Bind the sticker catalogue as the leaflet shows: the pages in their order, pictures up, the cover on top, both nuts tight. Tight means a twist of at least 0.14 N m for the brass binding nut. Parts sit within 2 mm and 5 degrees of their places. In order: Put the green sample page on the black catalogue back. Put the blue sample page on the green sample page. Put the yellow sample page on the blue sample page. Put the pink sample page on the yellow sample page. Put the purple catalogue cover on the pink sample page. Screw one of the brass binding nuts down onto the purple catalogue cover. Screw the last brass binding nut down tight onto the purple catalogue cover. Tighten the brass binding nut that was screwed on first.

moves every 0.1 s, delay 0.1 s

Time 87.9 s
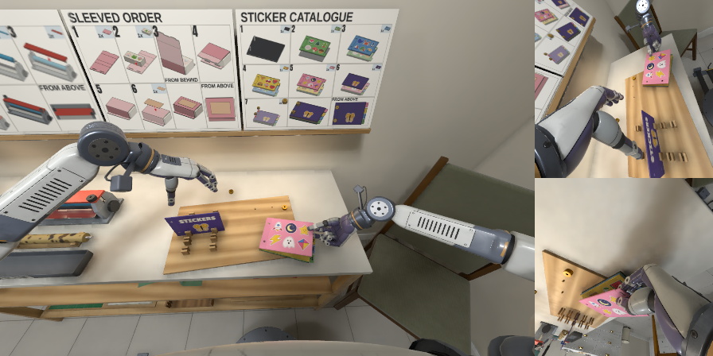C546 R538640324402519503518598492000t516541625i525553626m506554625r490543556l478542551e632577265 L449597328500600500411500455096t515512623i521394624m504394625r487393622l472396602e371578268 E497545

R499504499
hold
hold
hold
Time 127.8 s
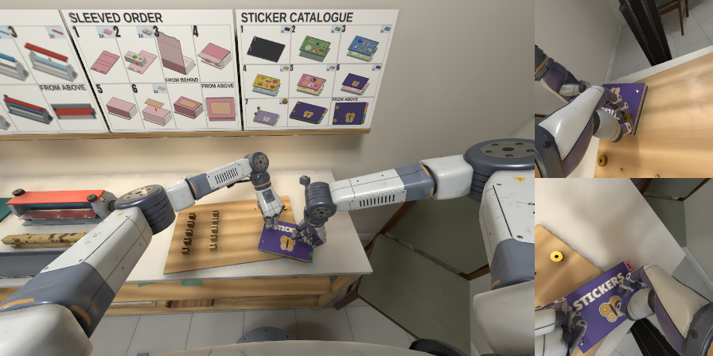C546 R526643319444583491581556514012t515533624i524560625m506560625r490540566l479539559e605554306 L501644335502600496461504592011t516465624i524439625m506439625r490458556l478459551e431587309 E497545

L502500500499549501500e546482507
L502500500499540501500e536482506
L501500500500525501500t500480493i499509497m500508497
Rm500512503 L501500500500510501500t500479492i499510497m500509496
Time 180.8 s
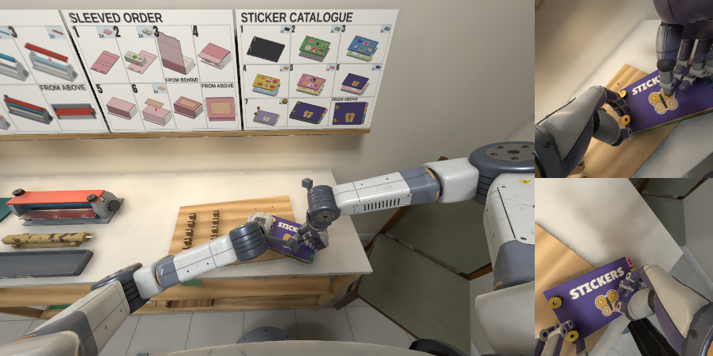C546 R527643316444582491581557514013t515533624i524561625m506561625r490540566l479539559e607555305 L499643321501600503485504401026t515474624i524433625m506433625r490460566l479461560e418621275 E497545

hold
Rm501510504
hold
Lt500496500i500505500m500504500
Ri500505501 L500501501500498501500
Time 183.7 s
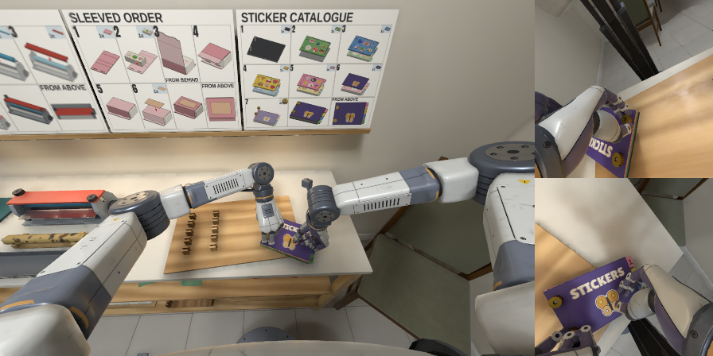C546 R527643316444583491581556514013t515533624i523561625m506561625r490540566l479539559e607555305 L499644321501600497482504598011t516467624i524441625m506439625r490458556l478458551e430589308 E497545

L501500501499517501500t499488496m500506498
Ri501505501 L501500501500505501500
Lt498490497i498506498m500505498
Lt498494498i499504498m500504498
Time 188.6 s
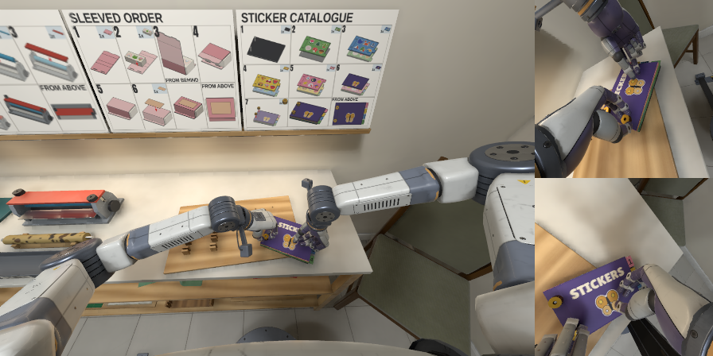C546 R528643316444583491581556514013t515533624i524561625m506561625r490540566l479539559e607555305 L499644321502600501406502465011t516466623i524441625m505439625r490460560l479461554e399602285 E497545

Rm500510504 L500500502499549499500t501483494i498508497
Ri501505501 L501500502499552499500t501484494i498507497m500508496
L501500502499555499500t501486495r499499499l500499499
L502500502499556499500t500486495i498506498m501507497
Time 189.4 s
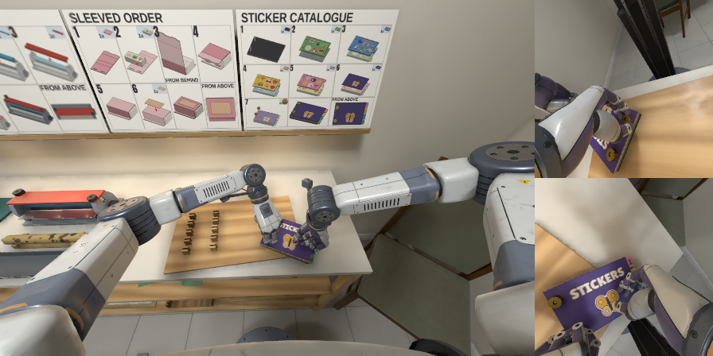C546 R528643316444583491581556514012t515533624i524561626m506560626r490540566l479539559e607555305 L499644321502600496460504592011t516466624i524440625m506439625r490458556l478459551e424591305 E497545

L502500501500536501500e531478514
L501500500500519501500t498486495m500507497
L501500500t497488495m501506497
Lt497488496i498507498
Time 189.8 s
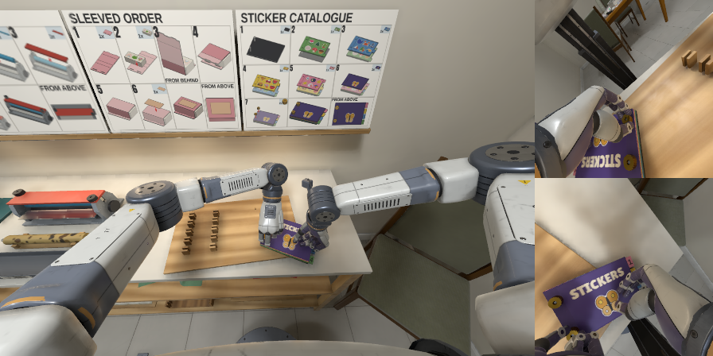C546 R527643316444582491581557514012t515533624i524560626m506560626r490540566l479539559e607555305 L499644321500600496511504599011t517466624i524440625m505440625r490457556l478458551e437585311 E497545

Rm501510502 Lt497489496i498506498
Lt498490497i498505498m500505498
Ri501506501 Lt499495499i500502499m500503499
L501500501500498500500t501500500i501500500m499500500
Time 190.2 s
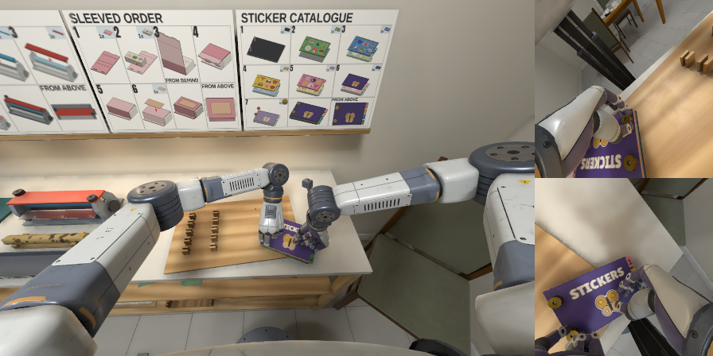C546 R528643316444582491581557514012t515533624i524560626m506560625r490540566l479539559e607555305 L499644321499600496511504599012t516467624i524440625m507439625r490457556l478458551e437584311 E497545

L501500501500496500500t500502500i501498500m500498500
L501501501500496500500t500504500i500496500m500496500
L500500501500492500500t500504500i500496500m500495500
L500498502499487500500m500496500
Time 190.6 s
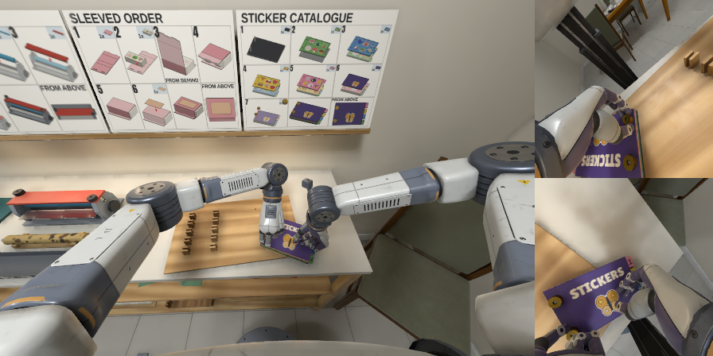C546 R527643316444582491581557514013t515533624i524561625m506561625r490540566l479539559e607555305 L500644321499600496506504600018t516470624i525437625m506436625r490457556l478458551e437585311 E497545

L499498502500474500500t500501500i500496500r500501502l500501501e476503495
Ri501506501m500510503 L499499501500458500500t499501500i499497500r500501504l500501503
L498500500500447500500t499501500l501502506
L498501500500444500500t499502500r500501506l500501504e447510478
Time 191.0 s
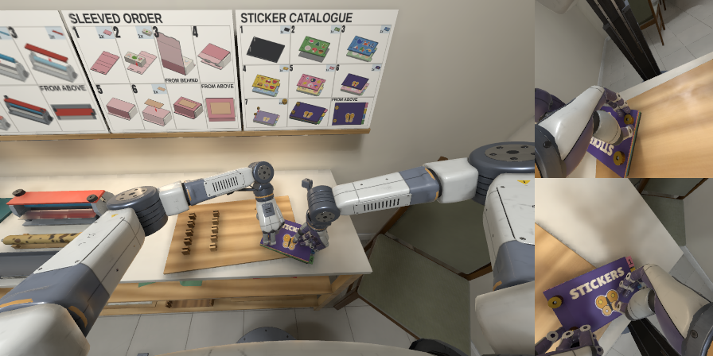C546 R527643316444582491581557514012t515533624i524561625m506560625r490540566l479539559e606555305 L499643322501600496461504592024t516472624i524433625m506433625r490458559l478459552e427587308 E497545

L499501500500443500500
L500500500500443500500r500501505l500500502
Ri501505501 L500500500500445499500r500501503
L501500499501448499500r500500502e468509474
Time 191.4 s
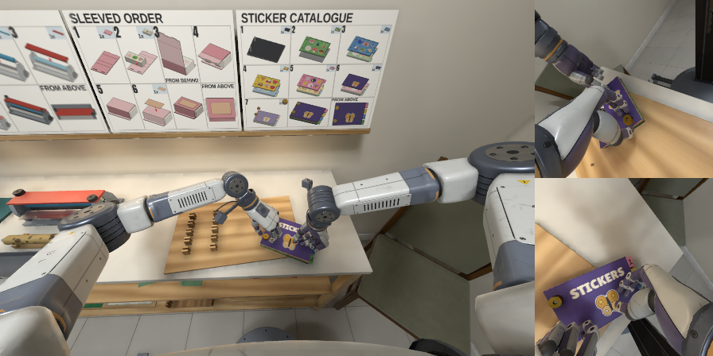C546 R527643316444582491581557514013t515533624i524561625m506561625r490540566l479539559e607555305 L499643321502600498406502535026t515474624i524433625m506433625r490460564l478460557e407590299 E497545

L501501498501450499500r500500501l500500502e482528468
L502501499501449500500e496546461
L501501500500448500500
L501500501501446500500l501500501e517541472
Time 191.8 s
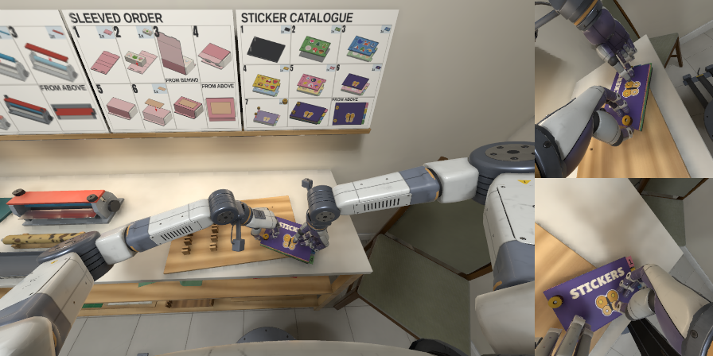C546 R528643316444582491581557514013t515533624i524562625m506561625r490540566l479539559e607555305 L499643321503600500407503463026t515474624i524433625m506433625r490460566l478460559e398601286 E497545

L501500501501444500500
L502500501501443501500l501501501
Rm501510503 L502500501501445501500
Ri500504502 L502502501501459501500
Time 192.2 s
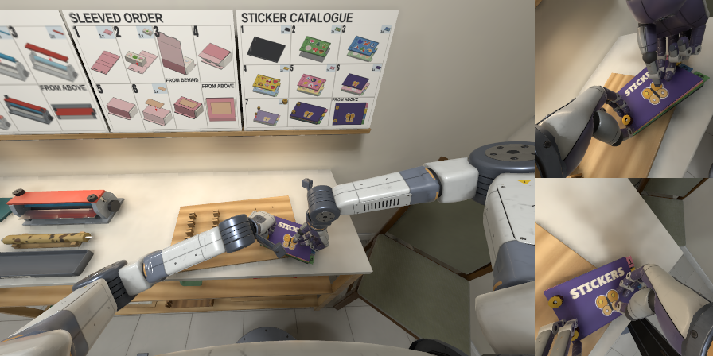C546 R528643316444583491581556514013t515533624i524562625m506561625r490540566l479539559e607555305 L500643321502600502453503412026t515474624i524433625m506433625r490460566l479461559e410617276 E497545

L501503501501474501500
Ri500504502 L500503501501487501500
hold
L500501501
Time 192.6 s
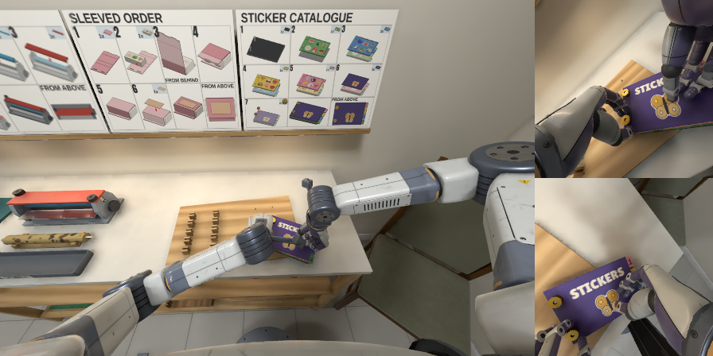C546 R527643316444582491581557514012t515533624i523560626m506561625r490540566l479539559e607555305 L500644321501600504494504400026t515474624i524433625m506433625r490460566l479461560e422624273 E497545

Ri501505501
Rm501510504 Li500501500m500501500
L500501501499499501500t500496500i500505500m500505500
L500501501499497501500
Rm501510503 L500501501500497500500i500505500m500505500
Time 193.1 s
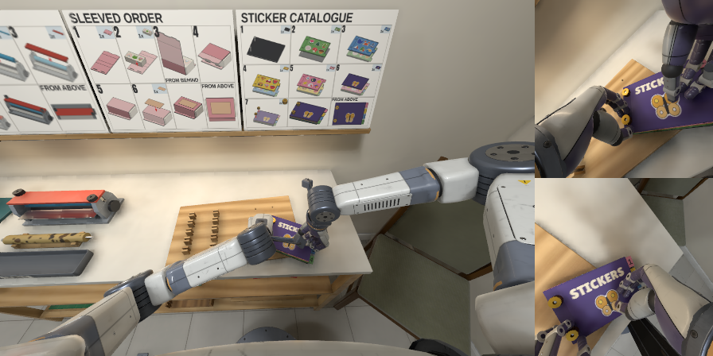C546 R528643316444582491581557514012t515533624i524560626m506560626r490540566l479539559e607555305 L500644321500600503495503400022t515472624i524435626m506436625r490460566l479461560e422625273 E497545

Lt500497500i500504500m500504500
L500501501500501500500t500497501i500503500m500500499
L501501501500503500500
L501501501500507500500t499500500m500502499
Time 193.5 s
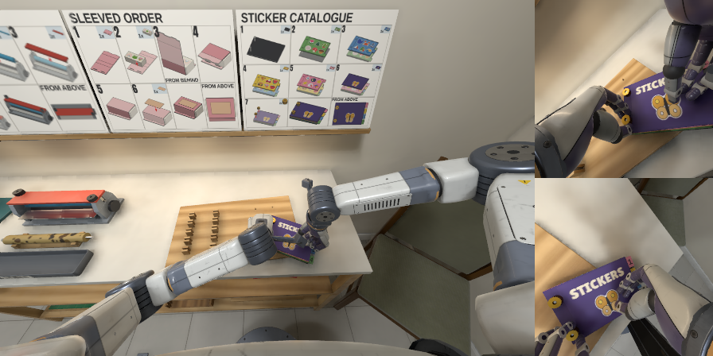C546 R528643316444582491581557514012t515533624i524560626m506560626r490540566l479539559e607555305 L500644321500600504496504400015t515469625i524439626m506437625r490460566l479461560e423625273 E497545

L500502501500513500500t501491497i499506498m500508498r500500499l500499498e484493504
L499502501499526500500t502483493i498509496m500512496r500500497l500500497
Ri501506501 L499502501499542500500t502481493i498509497l501500497
Rm500511502 L499501501499552500500t500483494r500500497l501500497
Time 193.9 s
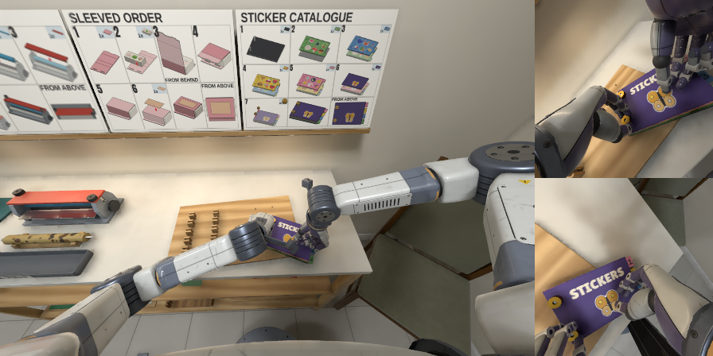C546 R527643316444582491581557514012t515533624i524560626m506560626r490540566l479539559e607555305 L500644321500600503468503405011t517467624i523442625m507439625r490460564l479461558e416621275 E497545

L499501501499555499500t499483494i499509497m499510496r500500497e457459518
L499501501499554499500t498482494l500500498
L498501502499551499500t498483494r500500497l500500498
L499501503499549499500t498484495i499507498m499509497l500500498
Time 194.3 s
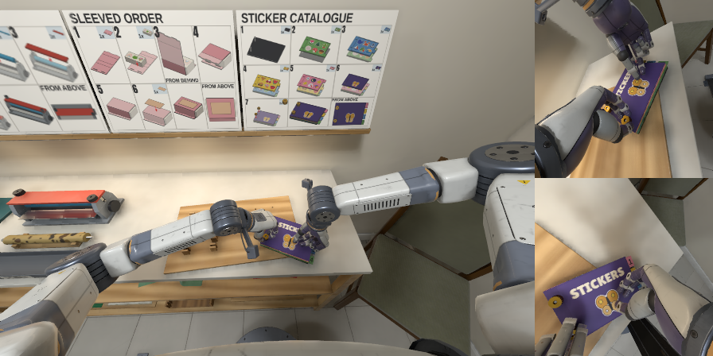C546 R527643316444582491581557514013t515533624i524561625m506561625r490540566l479539559e607555305 L500644321502600501411502455011t517467624i524442625m506440625r490460561l479461555e400607282 E497545

L499501503499549498500t498485495r500500497l500499498
L499501503499549499500t498486495m500508497l500499498
L500501504499551499500t497487496i498506498r500499498
L501501504499554499500t497489496m500507497l500499499
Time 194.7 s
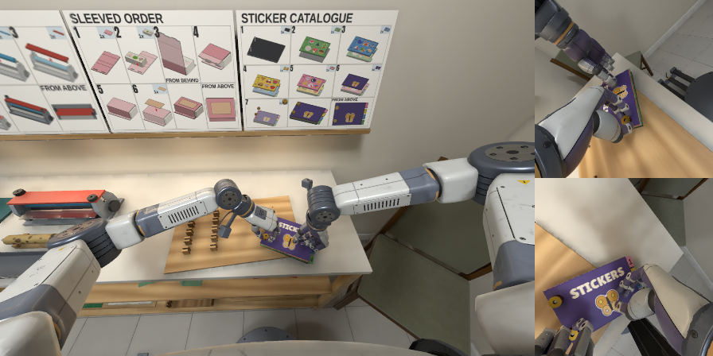C546 R527643316444582491581557514013t515533624i524561625m506561625r490540566l479539559e607555305 L499644321503600499403503524011t517467624i524442625m506440625r491460558l479460552e402596292 E497545

Ri501505501 L501501504499556500500t496490497i498505498l500499499
Rm501510503 L502501503500557500500i499505498m500506498r499499499e550487529
Rm501510504 L502501503500557500500l500499499e551480528
Ri501504501 L502501502499556500500r499499499
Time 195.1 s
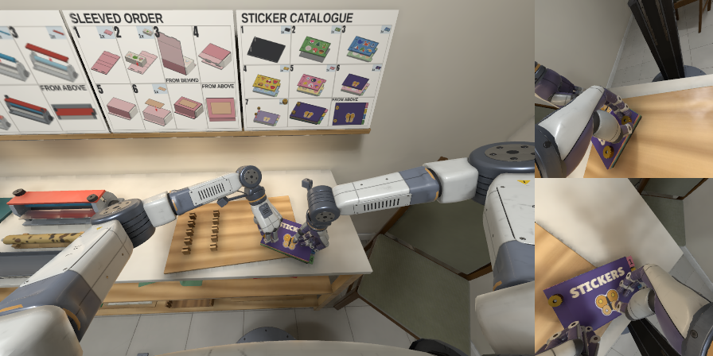C546 R528643316444583491581556514013t515533624i524561625m506561625r490540566l479539559e607555305 L499644321502600497449504586012t517468624i523442625m506440625r490459557l478459551e419592303 E497545

L503500502499548500500r500498499
L503501501499537501500e535485512
L503501501499522501500
hold
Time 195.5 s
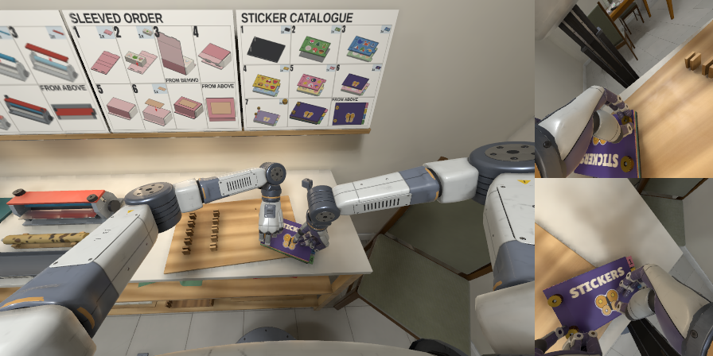C546 R528643316444583491581556514013t515533624i524561625m506561626r490540566l479539559e607555305 L499644322499600496508504600012t517468624i524442625m506440626r490457556l478458551e436585310 E497545

Ri501504502 L502501500500502500500
hold
Lt495490497i499504499
L503501501500499500500t497495499i500502500m500503499
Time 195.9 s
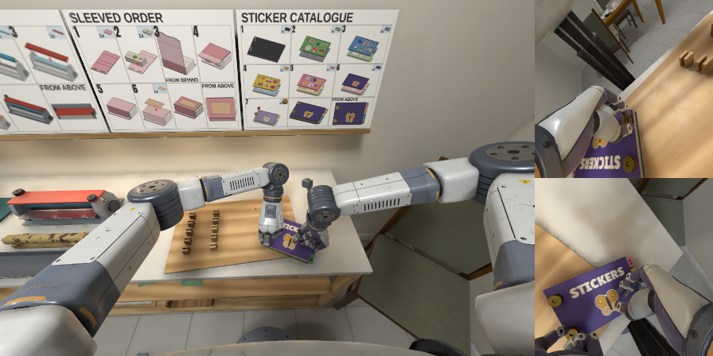C546 R528643316444583491581556514013t515533624i524561626m506561626r490540566l479539559e607555305 L499644322499600496512504599012t517467624i524442625m506440626r490457556l478458551e438584311 E497545

L502501501500498500500t501500500i500501500m500501500
L502501500500497500500t500502500i500498500m500498500
Rm500510502 L501501501500496500500t500504500i500496500m500496500
Ri500505501 L501500502499493500500t499506500i500492500m500493500r500501502l500501501
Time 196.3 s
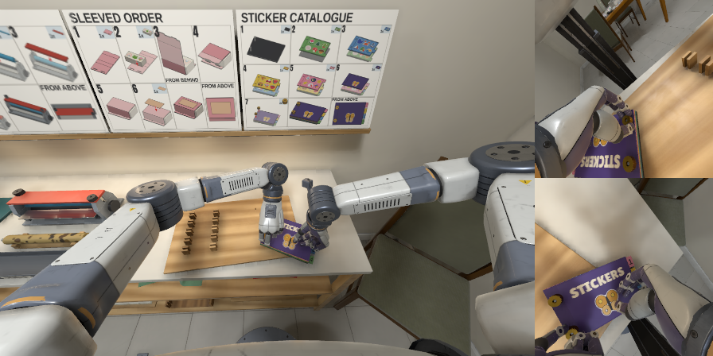C546 R528643316444582491581557514012t515533624i524560626m506561626r490540566l479539559e607555305 L499644322499600496508504600015t518469624i524440626m506438626r490457556l478458551e437584311 E497545

L500498502499488500500t497506500i500493500m500494500r500503503l501503503
L499498501500475500500t498503500m500497500r500502506l500501504
Ri501505501 L499499500501459500500m500500499r500501504l500501503e461506490
L498500500500448500500t499499500r500500503l500499504
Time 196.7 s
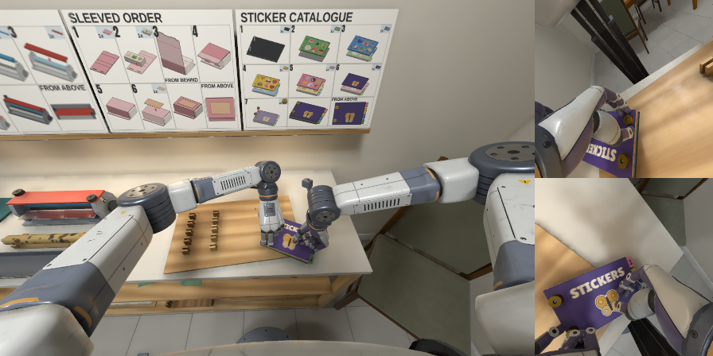C546 R527643316444582491581557514012t515533624i523560626m506560625r490540566l479539559e606555305 L499643322500600496480504598027t516475624i524433626m506432626r490460560l478460554e432586310 E497545

L498500500500445500500r500500502l501501505
Ri501505501m501510503 L499501500500444500500r500500502l501501504e448508476
L500500500500444500500r500500502
L500500500501445499500r500500502
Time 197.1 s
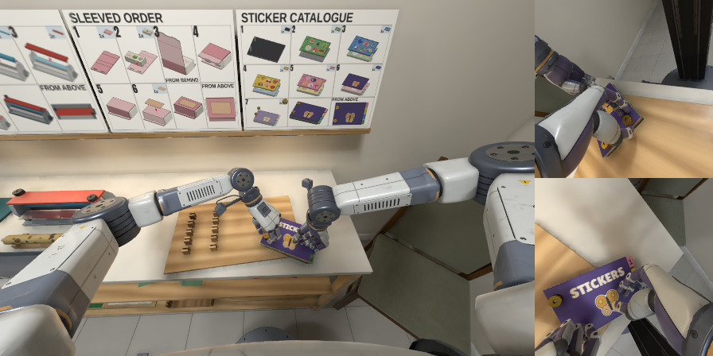C546 R528643316444582491581557514012t515533624i524560625m506560625r490540566l479539559e607555305 L499643322502600497416503554026t515474624i524432626m506433625r490460563l479461559e412589302 E497545

L501500499501448499500r500500502e467508474
L501500498500450499500r500500502e481527468
L502501499500450500500e495545462
L501501500501449500500e506546465
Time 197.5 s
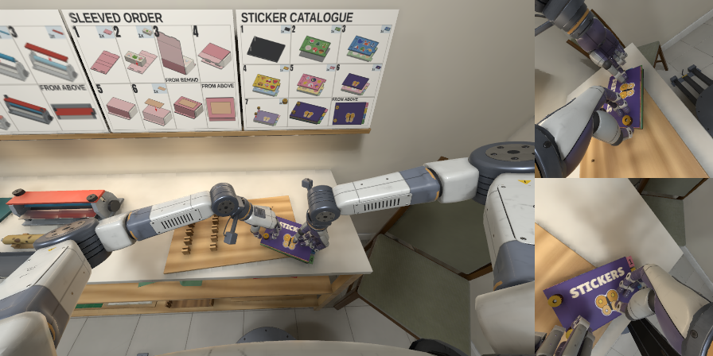C546 R528643316444582491581557514013t515533624i524561625m506561625r490540566l479539559e607555305 L499643321503600499402503483026t515474624i524432626m506433625r490460566l479461559e398594291 E497545

L501500501502446500500
Rm501511504 L501500502502444501500
L502500502501443501500
L502500501501445501500
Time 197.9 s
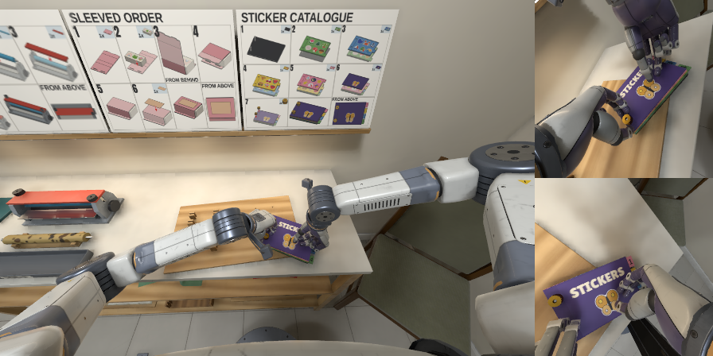C546 R528643316444583491581557514013t515533624i524561625m506561626r490540566l479539559e607555305 L499643321502600502442503419026t515474624i524432626m506433625r490460566l479461559e404612279 E497545

Rm501510503 L502502501501457501500
L501503501501472501500
L500503501500486501500
hold
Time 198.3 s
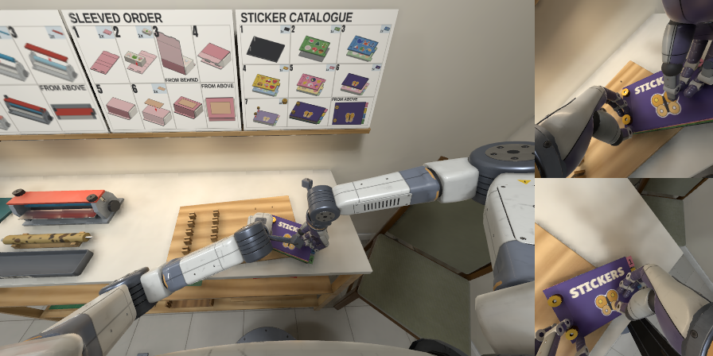C546 R527643316444582491581557514013t515533624i524561625m506561626r490540566l479539559e606555305 L499644321501600503492503400026t515474624i524432626m506433625r490460566l479461559e420623274 E497545

hold
L501501501501498501500t500495500i500506500m500504500
L501502500501496501500
L501502500t500495500i500506500m500505500
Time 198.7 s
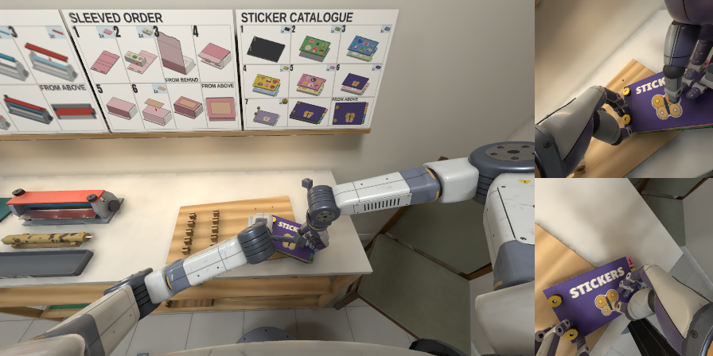C546 R528643316444582491581557514013t515533624i524561625m506561626r490540566l479539559e607555305 L500644321500600504496504400022t515472624i524435626m506435625r490460566l479461559e422624274 E497545

L501502501500500500500t500495500i500504500m500505500
L500502501500502500500t501499500i499502500m500501500
L500502501499504500500t501493498i499504499m500503499r500500499
Ri500505501 L500502500499510500500t502486495i498507497m499506497r500500497l500500497
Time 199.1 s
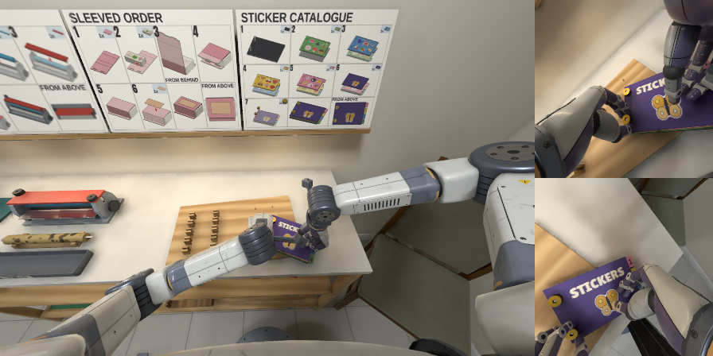C546 R527643316444582491581557514013t515533624i524561625m506561626r490540566l479539559e607555305 L500644321500600504496504400016t515468625i524439626m507437626r490460566l479461559e423624274 E497545

L500502501500518500500t502484494i499509496m499508496l501500497e479490504
L500501501500533500500t501484494i498510496m499509496r500500497
Rm500510502 L499501501499547500500t501481493i498511496m500510496r500500497l501499497
Ri501504501 L499501501499554500500t501478491i498512496m500511495
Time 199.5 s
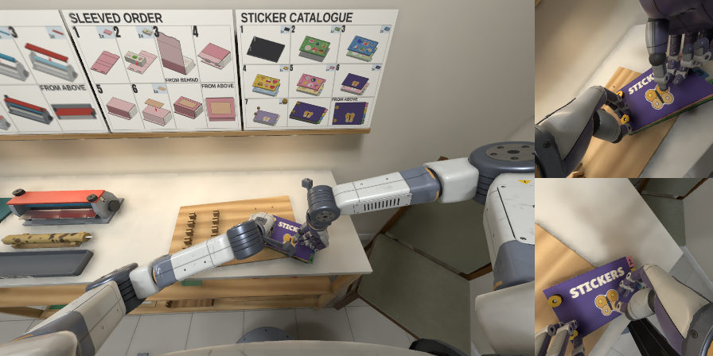C546 R527643316444582491581557514013t515533624i523561625m506561626r490540566l479539559e607555305 L500644321500600504460503408011t516465623i524440625m505438625r490460563l479461556e414620276 E497545

L499501502499555499500t501477490i498513495m500512494r500500497
L499501502499553499500m500512495r500500497l500500498
L499500503499549499500t499479492i498509497l500500498
L500500503499548499500t498480492i498508497m500511495r500499497l500500498
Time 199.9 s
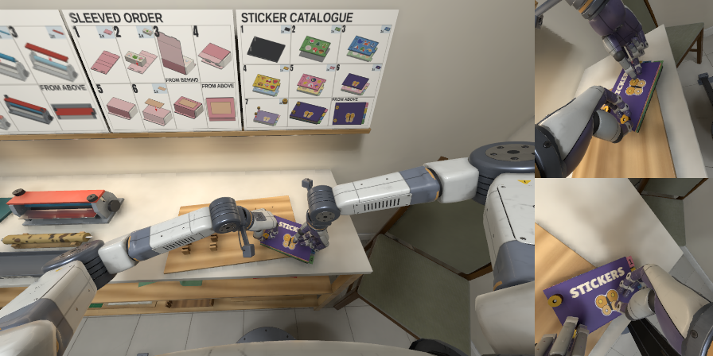C546 R528643316444582491581557514013t515533624i523561625m506560625r490540566l479539559e607555305 L499644321502600502408502462008t518464623i524443624m506438624r491460559l479460553e400605283 E497545

Rm501510503 L500500504499548499500t498481492i498507497l500499498e508474527
L500500504499551499500t498483494i498506498m500510496
L501500504499554499500t497485494m500509496r499499499
L502500503499555499500l500499499
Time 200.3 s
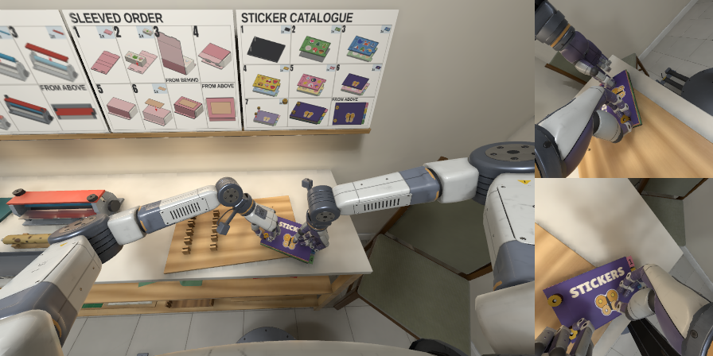C546 R528643316444583491581557514013t515533624i524561625m506560625r490540566l479539559e607555305 L499644321502600499405502531009t517464623i524442624m506438625r491459557l479459551e403594294 E497545

L503500503499556499500t496486495i499506498r499498499
Rm500510504 L503500502499557500500m500508497l500499500e551485528
L504500502499556500500e553480526
L504500502499552500500i499505498e550483520
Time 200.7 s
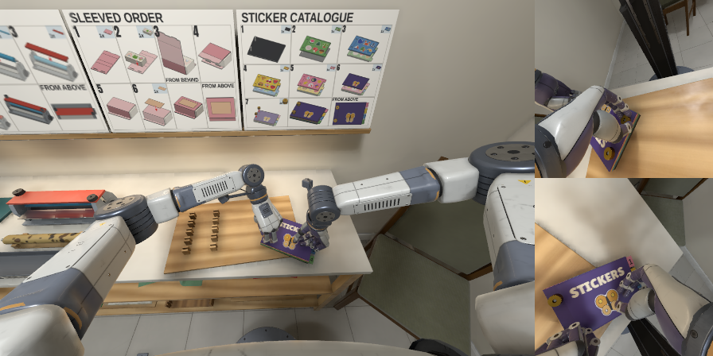C546 R528643316444583491581556514013t515533624i524561625m506561625r490540566l479539559e607555305 L499644322501600497457503590010t517465623i524443624m506438624r490457556l478458551e421590305 E497545

Ri501503501 L504500501499544500500e541488512
L504500500500532501500
Rm501510503 L504500500500516501500
Lt496485494m500509496
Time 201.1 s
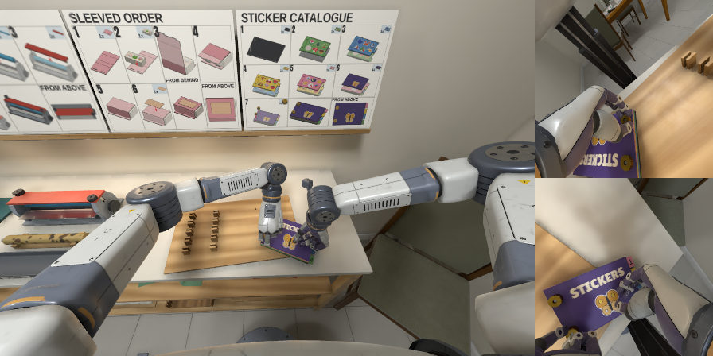C546 R528643316444583491581556514013t515533624i524561625m506561626r490540566l479539559e607555305 L499644322499600497510504599010t517465623i524442625m506438625r490457556l478458551e436585310 E497545

L503500499
hold
Lt496488496m500508497
L503500499499499499500t498495499i499502500m500503499
L503500499500497499500t500501500i500499500m500499500
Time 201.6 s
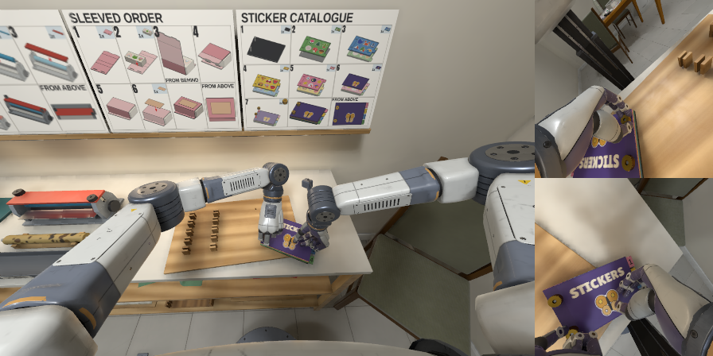C546 R528643316444583491581556514013t515533624i524561625m506561626r490540566l479539559e607555305 L499644322498600496511504599010t517465623i524443624m506438625r490457556l478458551e438585311 E497545

L503500500500496500500t500503500i500497500m500497500
L503500501500496500500t500504500i500495500m500495500
L502499501499492500500
Rm501510502 L501497501500485500500m500499500
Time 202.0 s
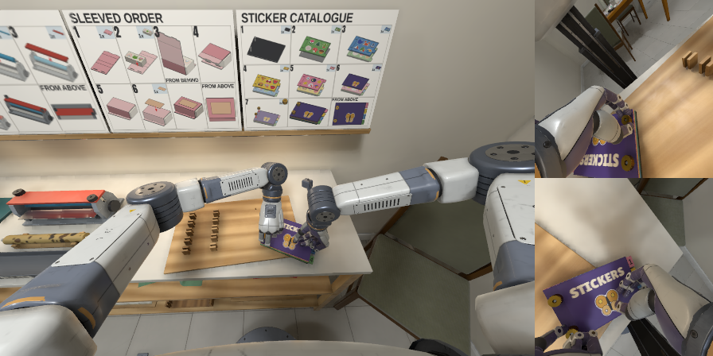C546 R528643316444583491581556514013t515533624i524561625m506561626r490540566l479539559e607555305 L499644322499600496506504600017t517468624i524439625m506435625r490457556l478458551e437585310 E497545

L499498501500471500500
L499500500500458500500t499501500i500498500m500501500r500501502l500501501e461508489
Ri500504502 L498501500500450500500t499502500i500497500l500500503
L499500500500448500500t499503500i500497500m500499500r500502506l501502505
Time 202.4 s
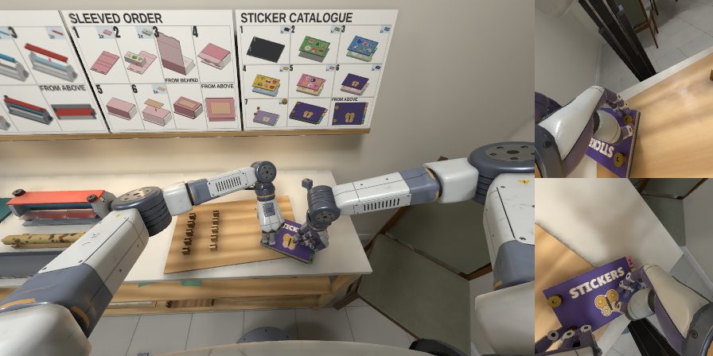C546 R527643316444582491581557514012t515533624i524560625m506560625r490540566l479539559e607555305 L499643322500600496468503595020t517470623i524437625m506434625r490457556l478458551e427588308 E497545

L499501501500448499500t499503501i500498500r500501504l500501503
Rm501511503 L499501500501449499500i500498500l501502505e455505476
L500500500501448500500r500500502
L501500499500448499500r500500502l501501503e468508474
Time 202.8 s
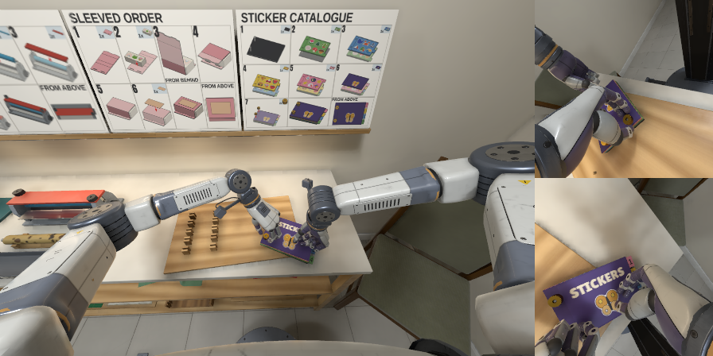C546 R528643316444582491581557514012t515533624i523560626m506560625r490540566l479539559e607555305 L499643322502600498412503547025t516473624i524434625m506433625r490459561l478460556e408591299 E497545

Ri501506500 L501501499500448499500r500500502l500500502e480530465
L501500499501449499500r500500502e494546459
Rm500511503 L501500500501448500500r500500502e505546463
Rm500511504 L501500501501448500500
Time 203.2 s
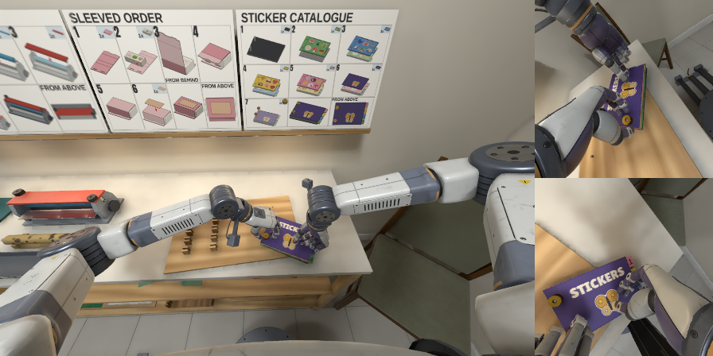C546 R528643316444582491581557514013t515533624i524561625m506561625r490540566l479539559e607555305 L499643321503600500403503476026t515473624i524433625m506433625r490459564l478461559e399601286 E497545

L501501502501448501500r500500501
L502501502501449501500r500501501
L502501501502459500500
L501503501502473501500
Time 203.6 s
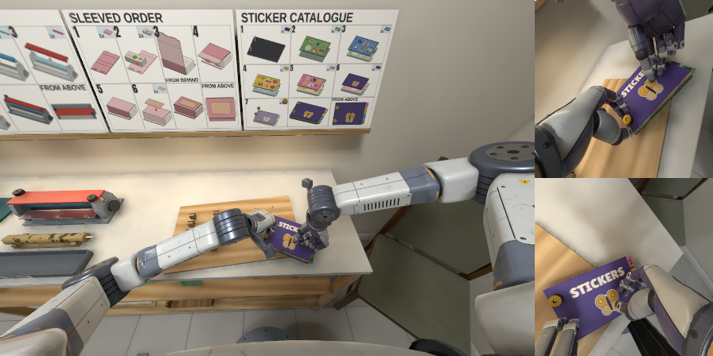C546 R528643316444583491581557514013t515533624i524562625m506561626r490540566l479539559e607555305 L499643321502600502445503417026t515473624i524433625m506433625r490459565l478461559e408616276 E497545

L500503501501486501500
Ri501503502
hold
Rm501510503
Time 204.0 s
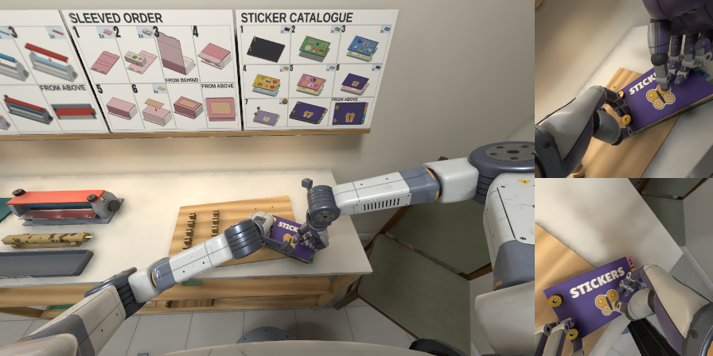C546 R527643316444583491581556514013t515533624i524562625m506561626r490540566l479539559e607555305 L499644321501600504468504405026t515473624i524433625m506433625r490460566l478461559e414621273 E497545

Lt500501500
hold
Lt500495500i500504500m500504500
L501502501499498500500
L502502501499497500500m500504500
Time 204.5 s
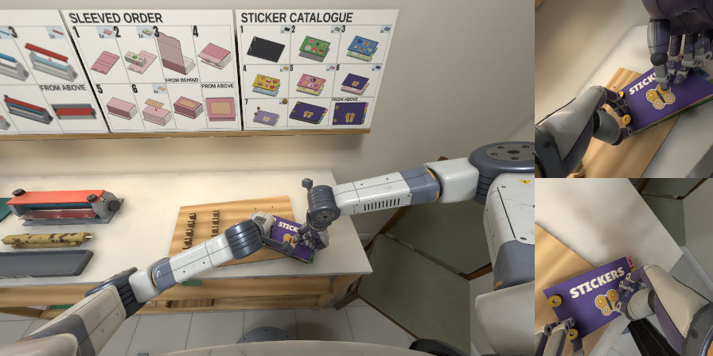C546 R528643316444582491581557514012t515533624i524560626m506561626r490540566l479539559e607555305 L499644321501600504468504405023t515472625i524434625m506435625r490460566l478461559e414621273 E497545

Ri500504501 Lt500495500i500504500m500504500
Li500504500m500504500
L500502501500501500500t501498500i500502500m501500500
Rm501510502 L500502501500503500500t501489497i499503499m500504498r500500499l501500499
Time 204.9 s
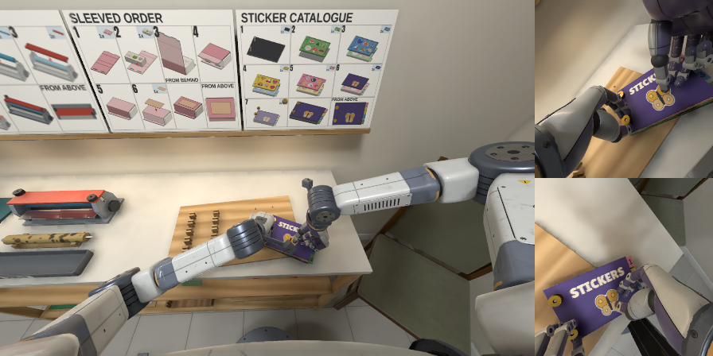C546 R528643316444582491581557514012t515533624i524560626m506561626r490540566l479539559e607555305 L500644321501600503470504405015t514469625i524439625m506438626r490460566l478461559e416622274 E497545

Ri500505500 L500502501500508500500t502479492i498507497m500509495r500500497l501500497
L500502501500515500500t502477491i498509497m499511495
L500502502500526500500m499512495r500500497
Ri501504501 L500502502500537500500i499509497r500500497l501500498
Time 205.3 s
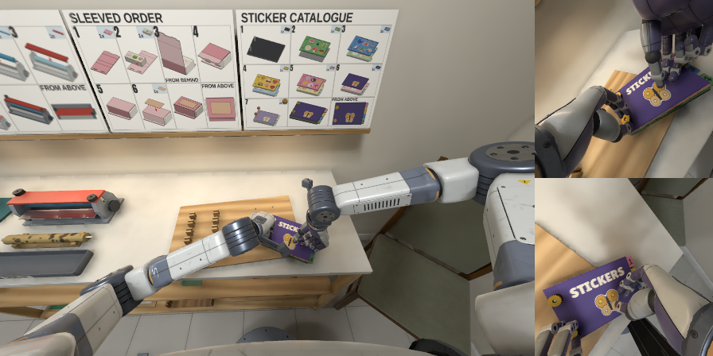C546 R528643316444582491581557514013t515533624i523561625m506561625r490540566l479539559e607555305 L500644321501600503455503411011t516465624i523440624m506438625r490460563l479461557e413620274 E497545

Rm500510503 L499502502499544499500l501499498
L500502502499545499500t499480492r500500497l501499498
Ri501503501 L500501502499545499500t499481493i498508497r500499497l500500498
L500501502499545499500t498481493m501510496l500500498
